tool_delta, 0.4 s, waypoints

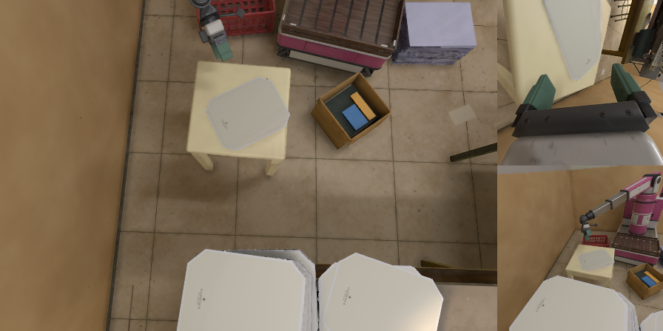R -82 875 533, 36 61 -71, 27 -79 -55, 94. Camera 1445, 0 98 17, 100 0 0

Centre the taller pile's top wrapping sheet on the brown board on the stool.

done
